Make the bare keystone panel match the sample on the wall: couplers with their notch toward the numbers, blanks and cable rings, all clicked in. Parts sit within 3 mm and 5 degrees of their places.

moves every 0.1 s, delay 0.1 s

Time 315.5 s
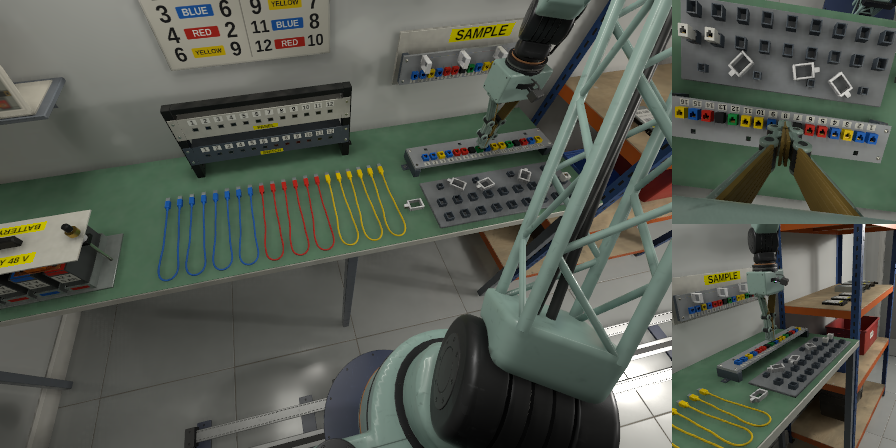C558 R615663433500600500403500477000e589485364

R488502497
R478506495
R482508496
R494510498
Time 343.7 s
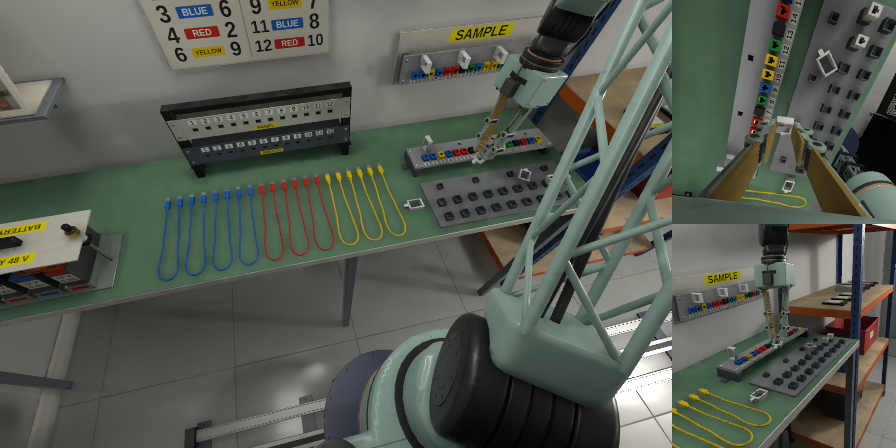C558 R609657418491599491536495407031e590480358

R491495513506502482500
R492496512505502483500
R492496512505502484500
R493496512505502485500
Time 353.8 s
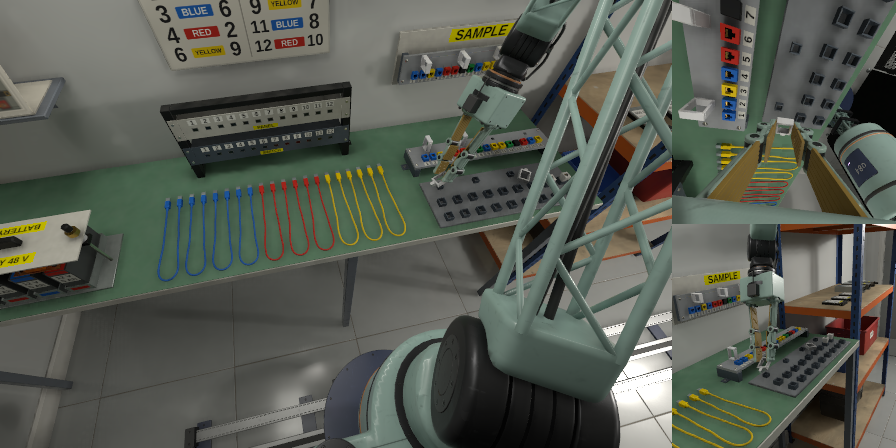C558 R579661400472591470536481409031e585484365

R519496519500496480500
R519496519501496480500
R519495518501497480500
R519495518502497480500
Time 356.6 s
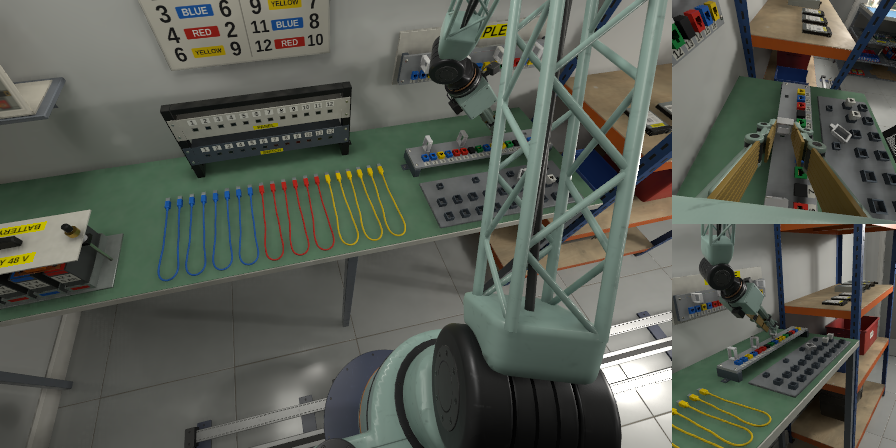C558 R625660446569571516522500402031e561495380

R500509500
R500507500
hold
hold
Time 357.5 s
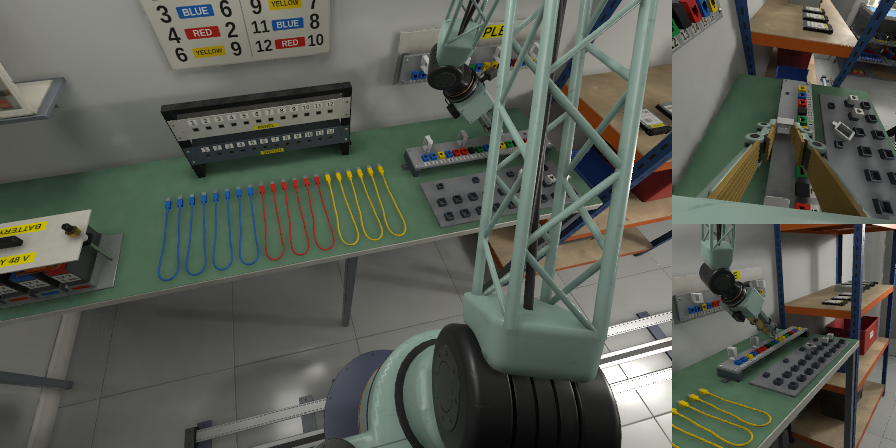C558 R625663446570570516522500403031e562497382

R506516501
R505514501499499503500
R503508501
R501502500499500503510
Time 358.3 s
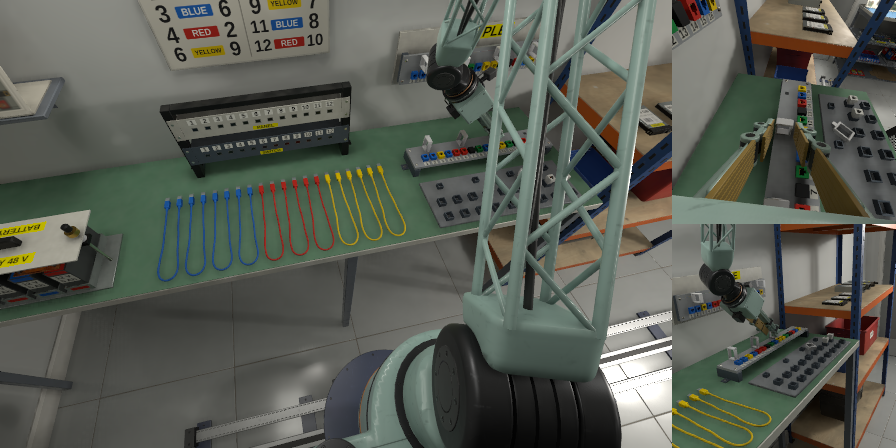C558 R625663446569570515522499403040e561497382

R494491499
R490483496499499501500
R490478490494497503500
R495478485489494506500
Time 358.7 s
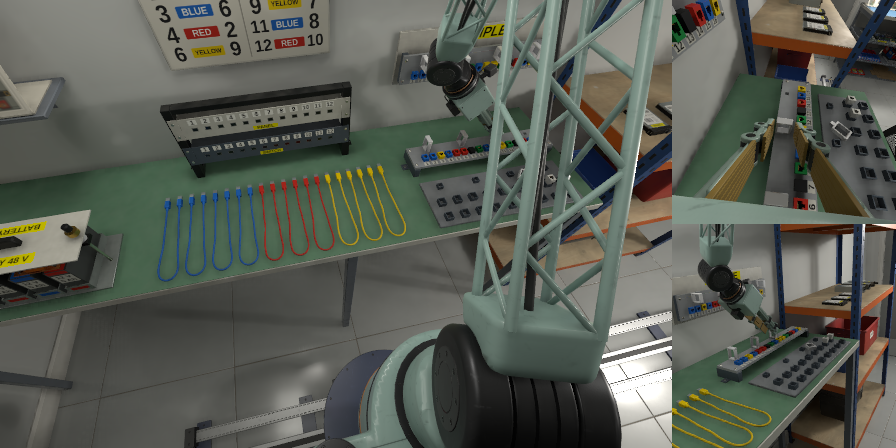C558 R623659445569571516523499403040e560494379

R504485482486494508500
R512493480485494509500
R515499482486493511500
R516501483488493512500
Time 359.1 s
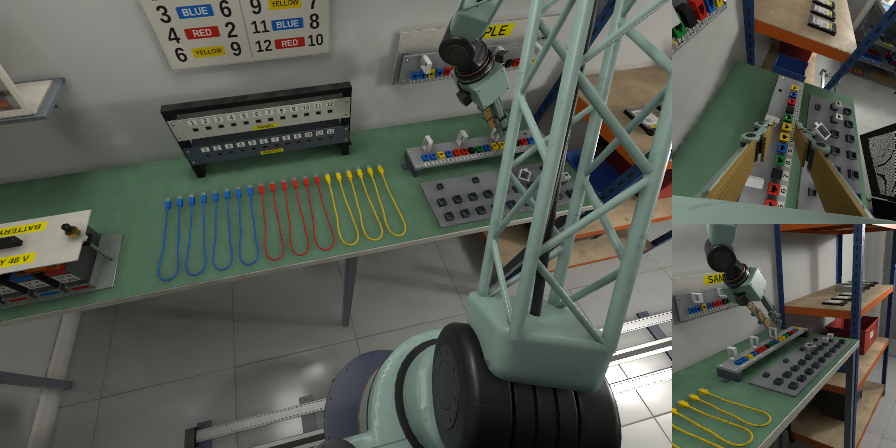C558 R624653438560579508533484407040e565485370

R516501484490492512500
R515502485491491513500
R515502484492490513500
R515502484494489513500
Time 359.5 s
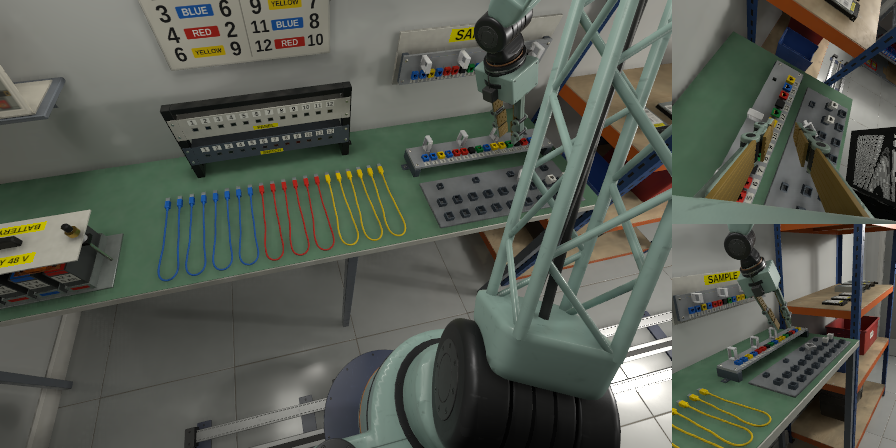C558 R630653431545589501547477415040e576481364

R514502485496488513500
R515501484497488512500
R515503484499488511500
R515504485500487511500
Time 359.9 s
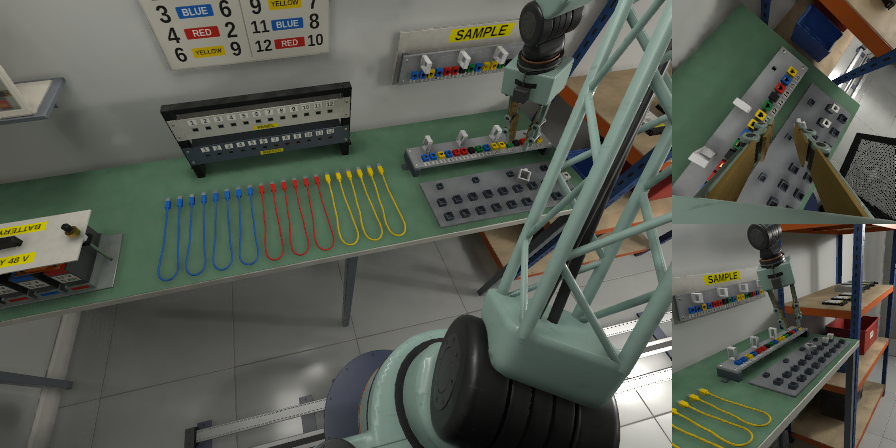C558 R636654424529596501565481426040e588478358

R516504484502487509500
R516505484502488508500
R517510484503488507500
R517517486503487506500
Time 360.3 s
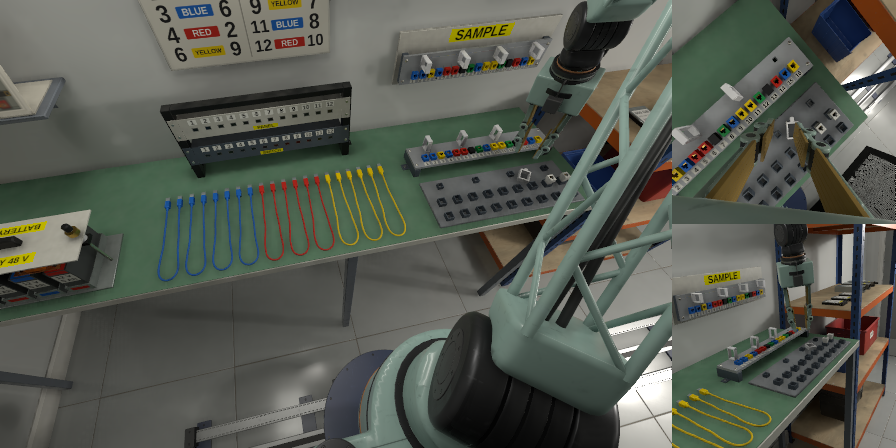C558 R643656418515599506579492440040e599477351

R514522489502489505500
R508522496501492503500
R503517500
R500508501500498500500
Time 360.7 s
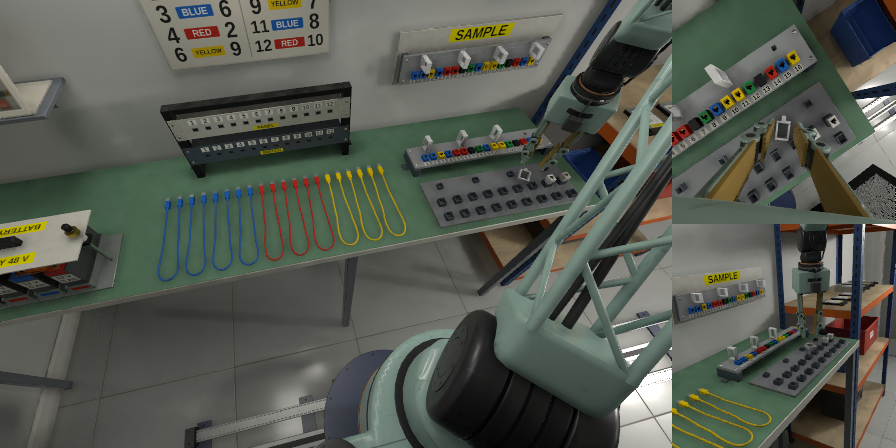C558 R649664413506599511588500453040e609481350

hold
hold
hold
hold
hold
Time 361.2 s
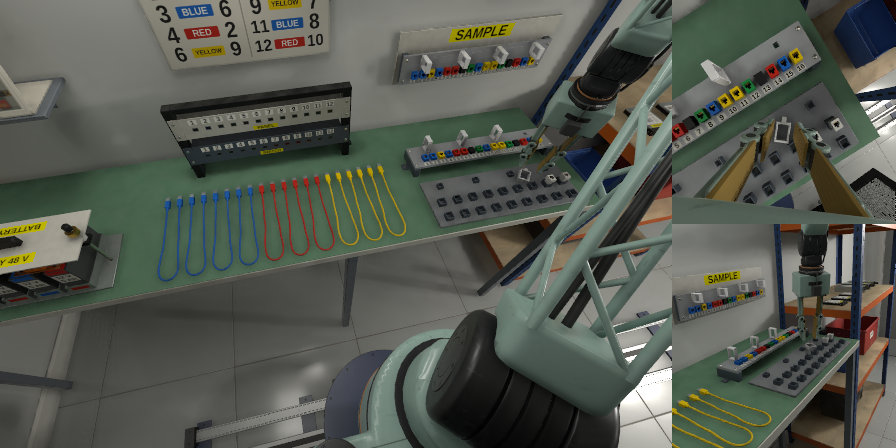C558 R649666414506599511589500454040e610483351

hold
R499499500
hold
R500500500
hold
R500503501
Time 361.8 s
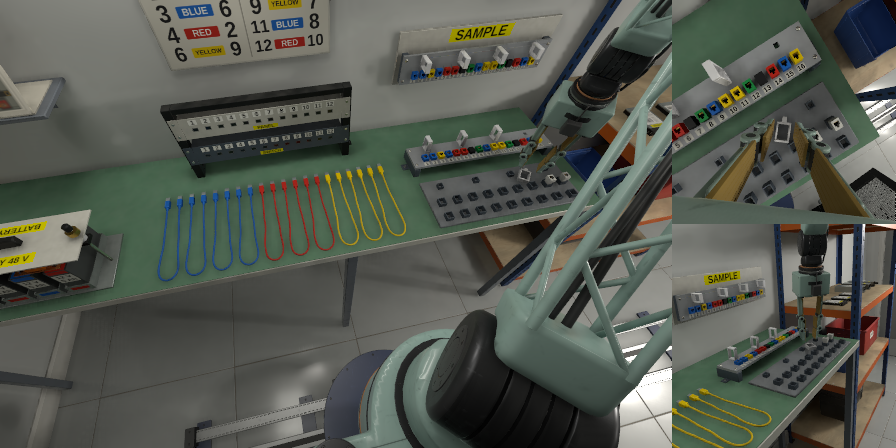C558 R649666414506599511589500454040e610482351

R500507501
R500512501501500500500
R501515502
R501514502
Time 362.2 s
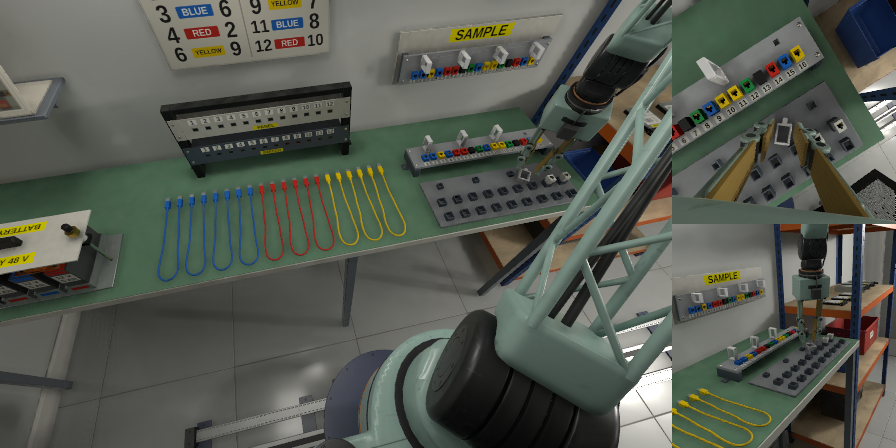C558 R649670414506599512589500454040e611484353

R501512501
R500508500
R500504501
R500502501
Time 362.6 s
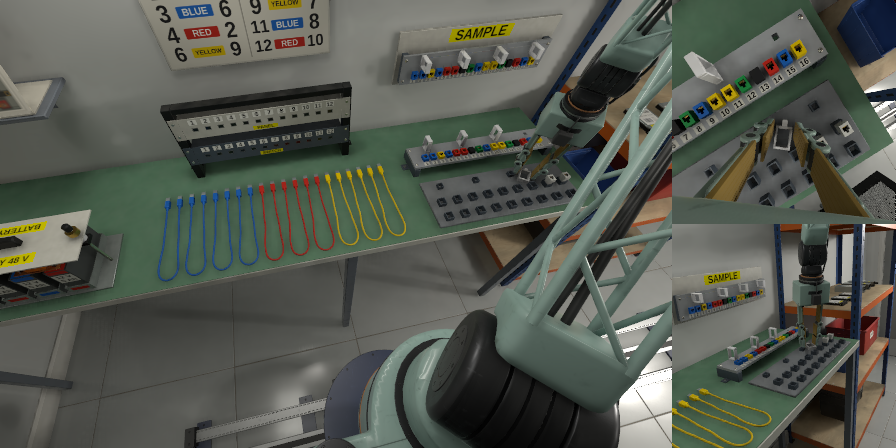C558 R649675414506599512589500454040e613488355

hold
hold
R500500500500500500483
hold
hold
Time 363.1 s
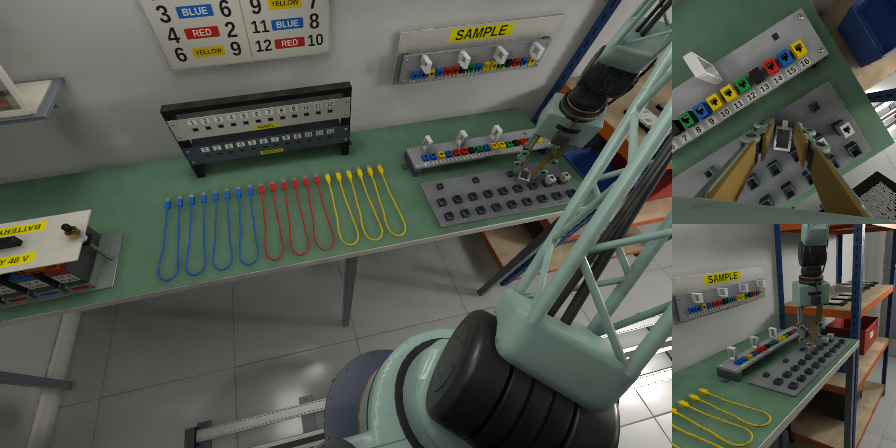C558 R649675415506599512589500454035e613488356

hold
hold
hold
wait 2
R500491500500499500500
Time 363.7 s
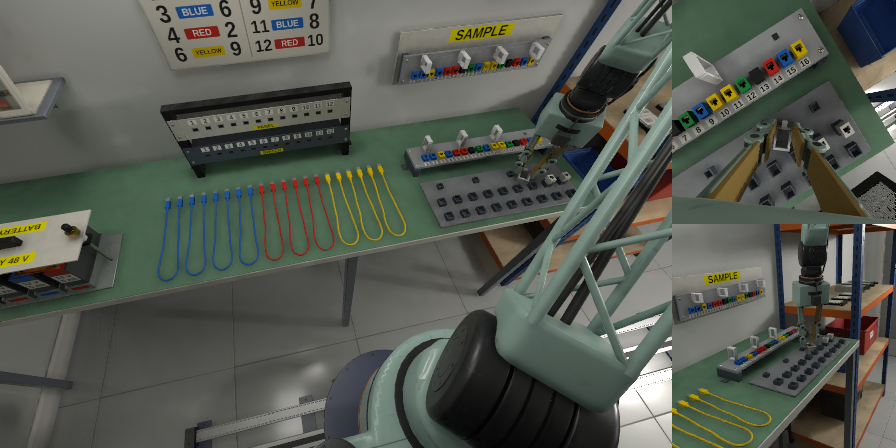C558 R649675415506599512589500454031e613488356

R500483500500496500500
R500483500500490500500
R500492501500485500500
R500496501499483501500
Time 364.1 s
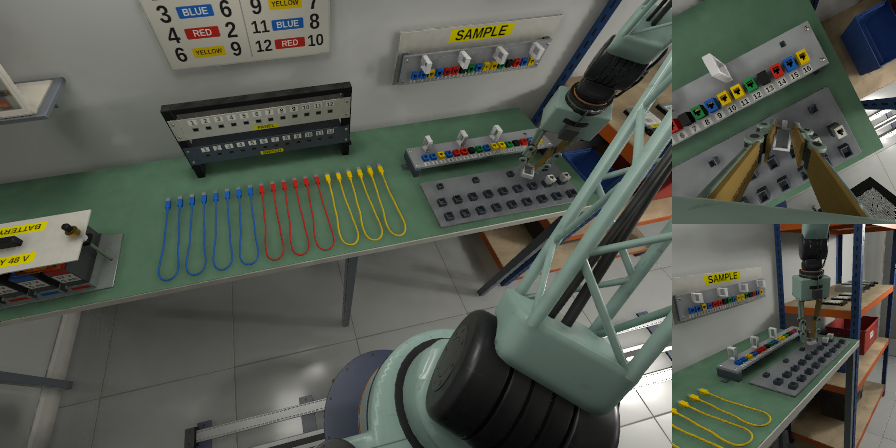C558 R649669415505599513593500464031e612485353

R500496501500482501500
R500496501500482500500
R500497502500482500500
R500497503500482500500
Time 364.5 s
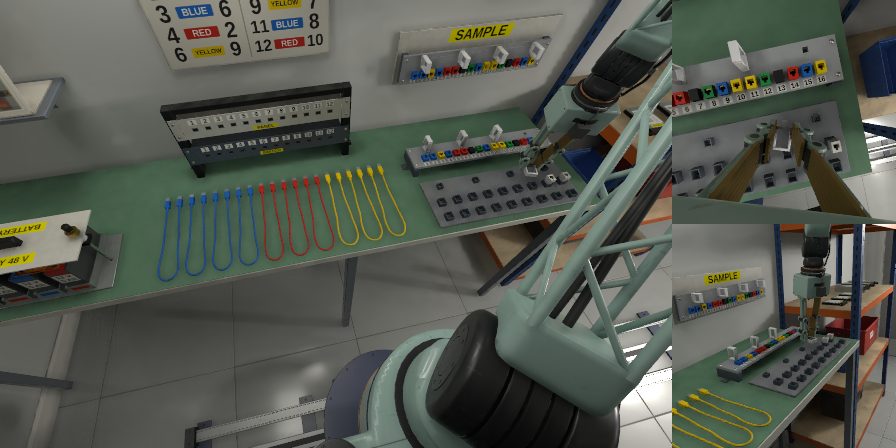C558 R649668415501599513600500490031e613484351

R501499503500482500500
R500500503501482500500
R500501503501482500500
R500502503500483500500
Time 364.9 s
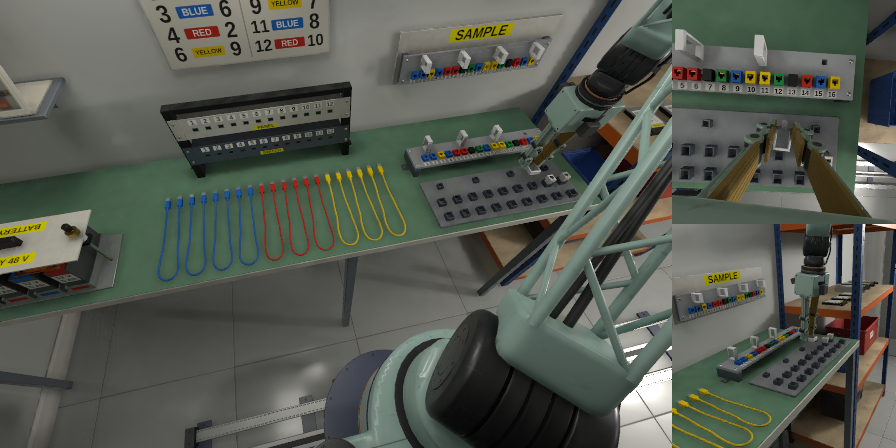C558 R649667417498599513598500518031e614485351

R500503503500483501500
R500503502500482500500
R500504501500482500500
R500504501501482500500
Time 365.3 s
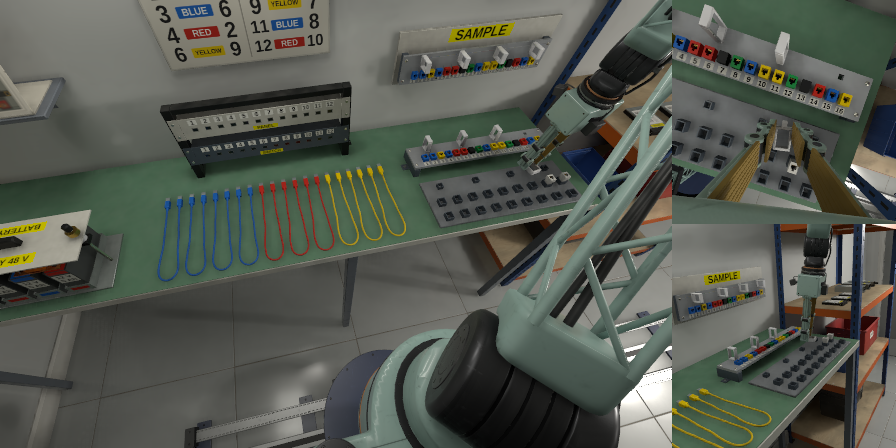C558 R649668418494599512590500544031e616487352

R500505501500483500500
R500506501500484500500
R500508501500487500500
R500506499500492500500
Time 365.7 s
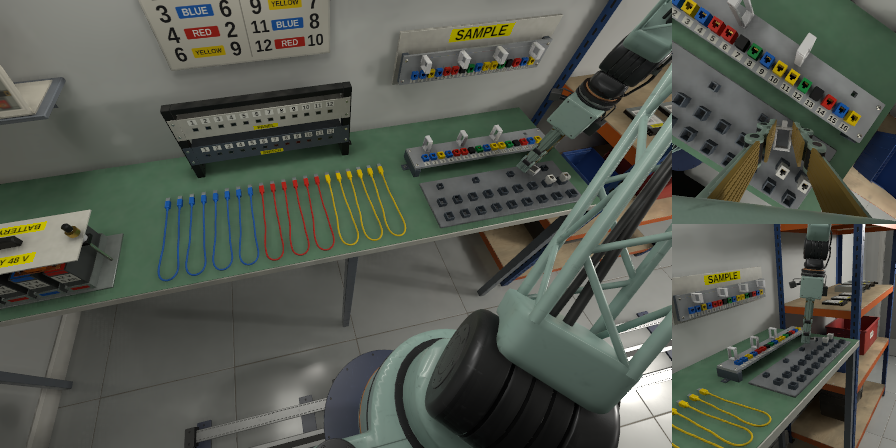C558 R649671418491599510576500565031e618489354

R500502499
hold
hold
R500504500
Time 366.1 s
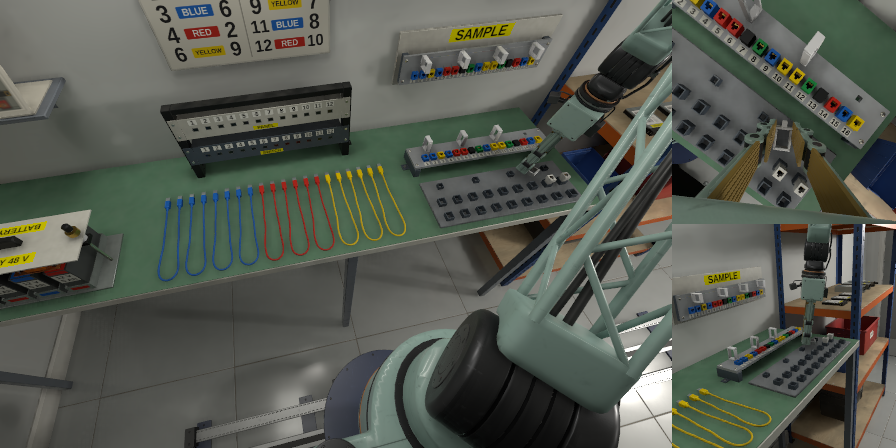C558 R649672418491599510573500568031e619491355

R500508500
R500508501
R500504500
R500501500
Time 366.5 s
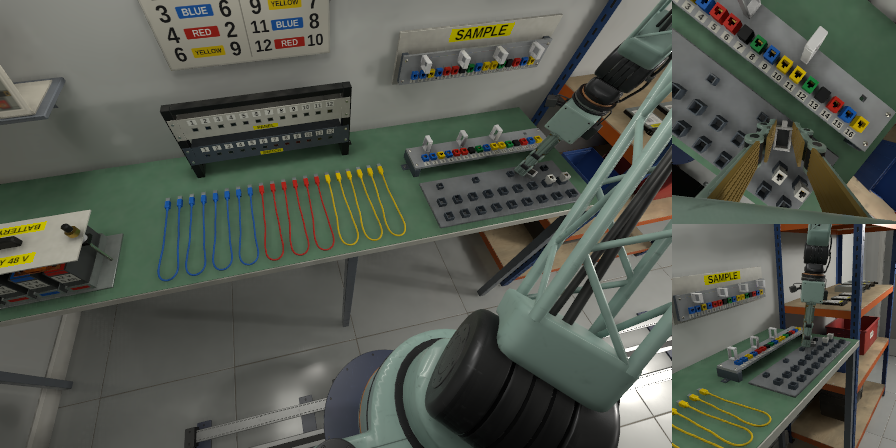C558 R649674418491599509573500568031e619492356

hold
hold
R500500500500500500510
R500500500500500500509
hold
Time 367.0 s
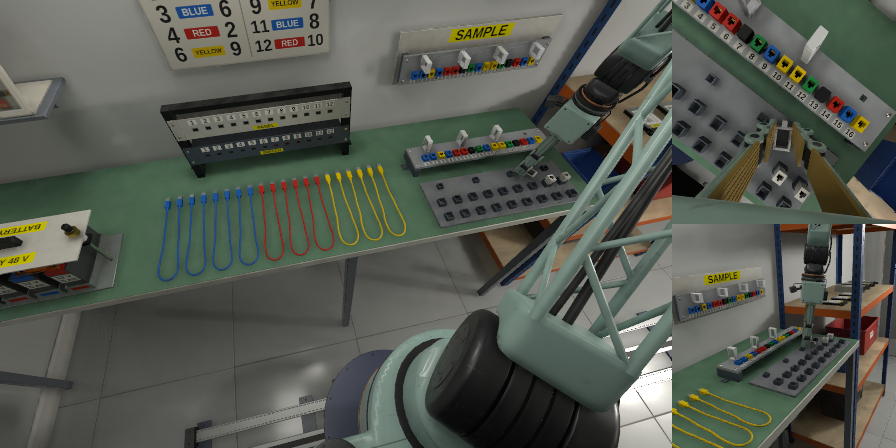C558 R649675418491599510573500568032e620492356

hold
R500499500
R501491498502500502500
R503483496504500504500
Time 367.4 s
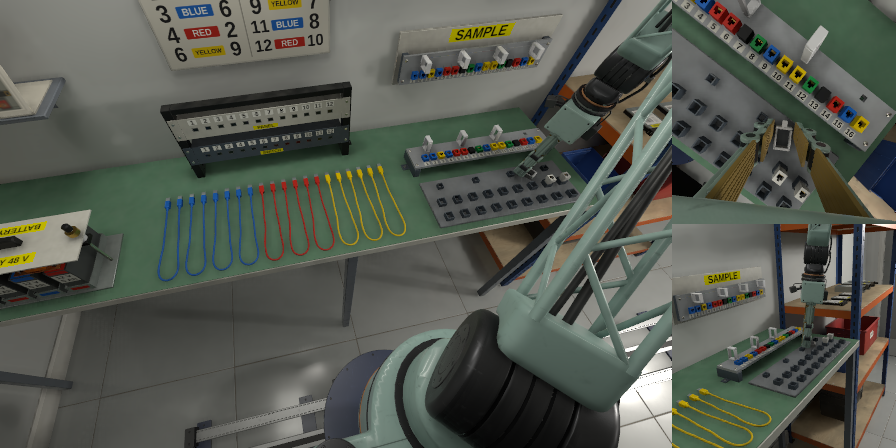C558 R649674418491599510573500568040e619492356

R507482492508500508500
R508488490511500511500
R511493488513500513500
R511494489514500513500
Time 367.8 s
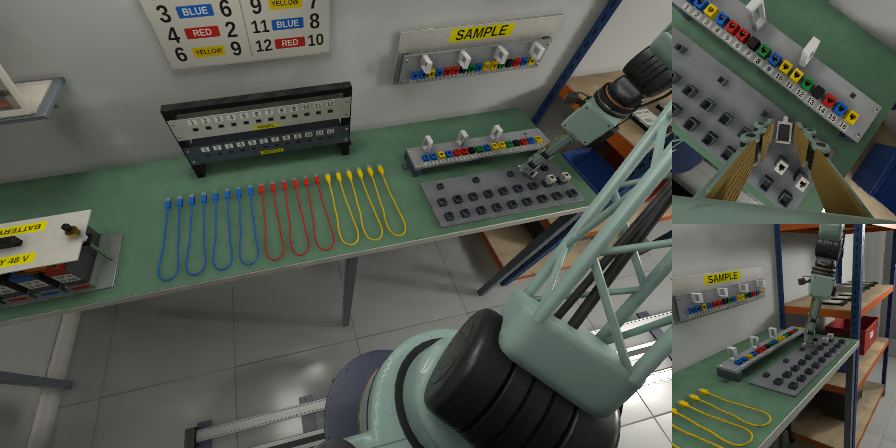C558 R651668415482596519573500568040e625489348

R511496490514500514500
R510497489515500514500
R511497488515500514500
R511498488515500513500
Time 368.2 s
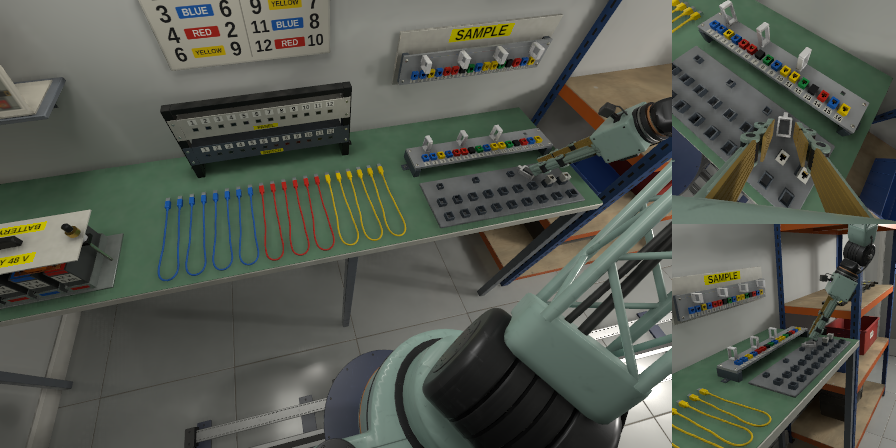C558 R656666410465586537573501568040e640492338

R508504493512500511500
R503509498509500508500
R499508501505500505500
hold
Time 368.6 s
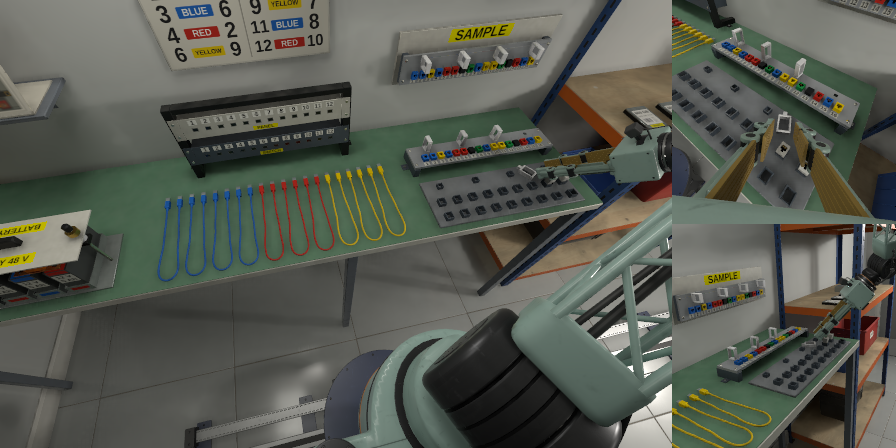C558 R659667407453572550573500568040e654501332

hold
hold
R498503502499500499500
R495507505499500498500
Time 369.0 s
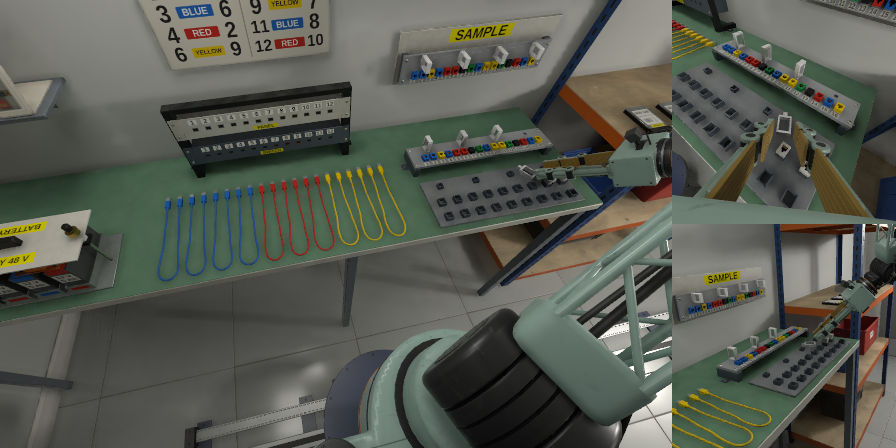C558 R659668407452571552573500568040e656503332

R493510508
R493511508
R494509507
R495507505
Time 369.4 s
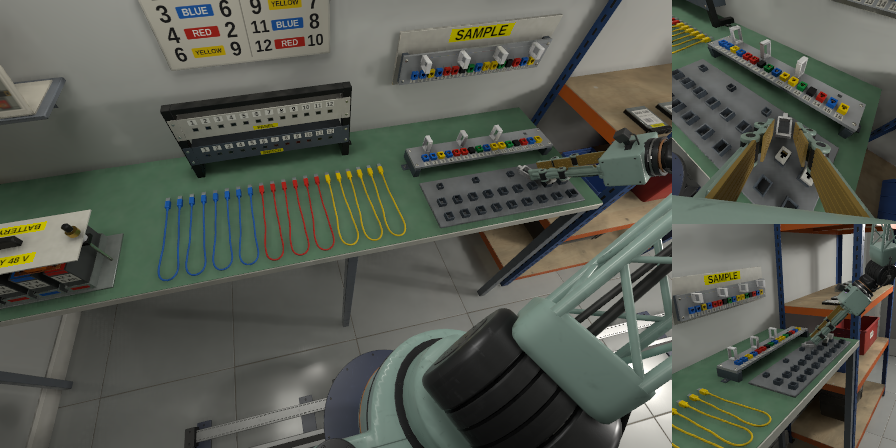C558 R656672410453572551573500568040e655505335

R497505503
hold
hold
R500500500500500500483
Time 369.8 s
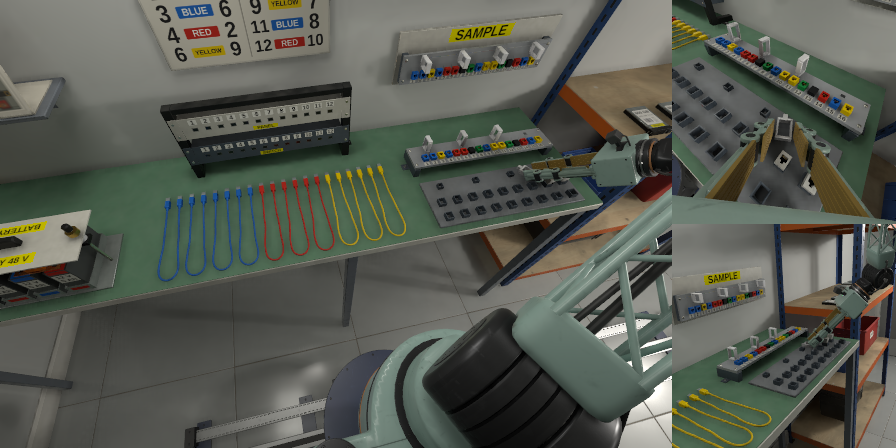C558 R655674412453572551573500568040e655507337

hold
hold
hold
hold
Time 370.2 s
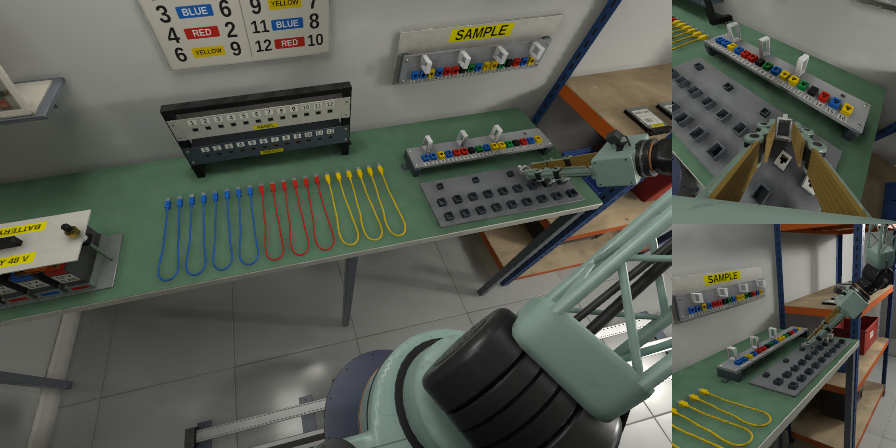C558 R655674412453572551573500568031e655507337

hold
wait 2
R500490501498498498500
R499480502496495496500
R498477504493491494500
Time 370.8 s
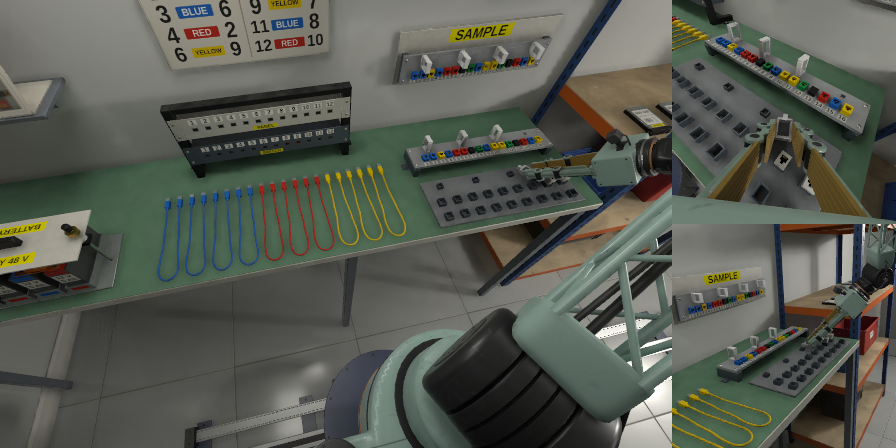C558 R655673412453572550573499569031e654505337

R500481509491488492500
R500485511490486490500
R500488512490487489500
R499490512490489488500
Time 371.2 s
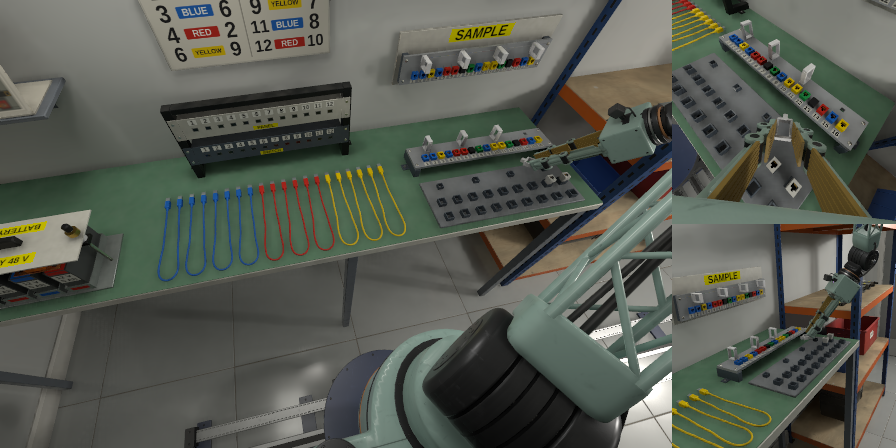C558 R655664415455582534560501580031e643497341

R500492513490489487500
R500493513491489486500
R500494513491490486500
R500495512491491485500
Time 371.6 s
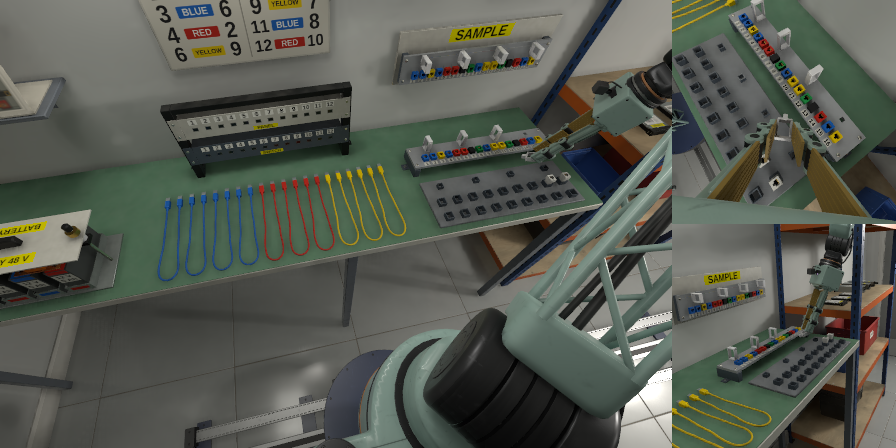C558 R654660420466593515547503588031e631494348

R500495512491491485500
R500496512491491484500
R500496512491491483500
R500496513492491483500
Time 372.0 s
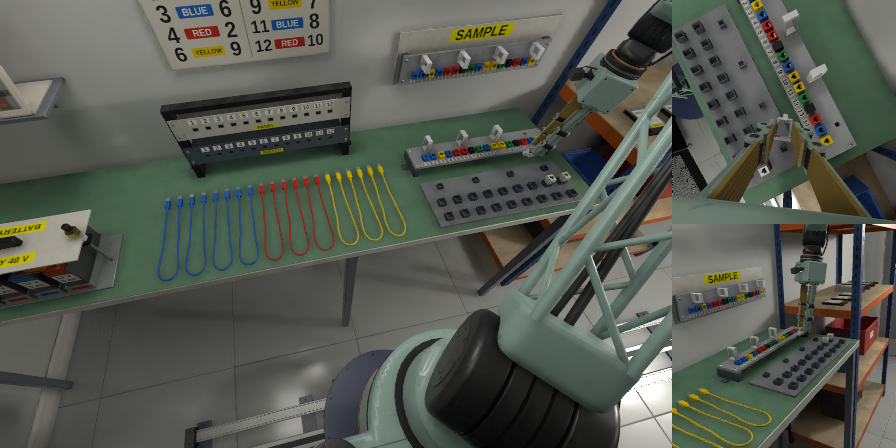C558 R654658425484599500535506593031e619492356

R500495513493491483500
R500496513495492482500
R500495513495492482500
R499495513496491482500
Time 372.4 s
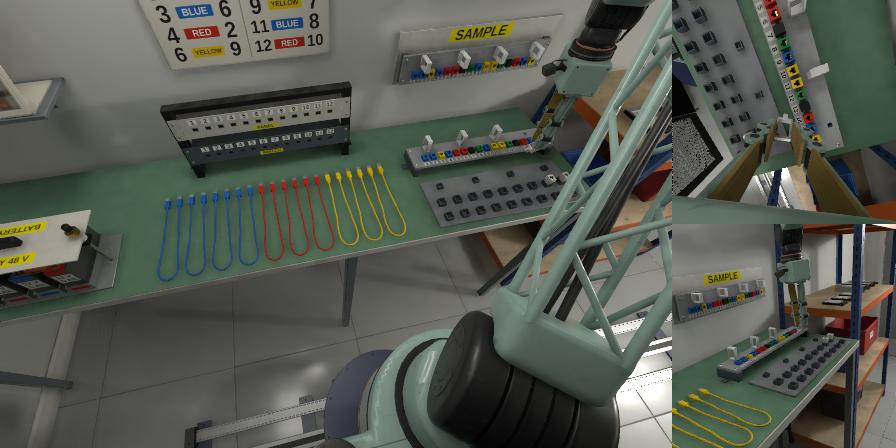C558 R655656430508599490525508597031e607491363

R500496514497490482500
R500495514498490482500
R500494515498490482500
R499495515499490483500
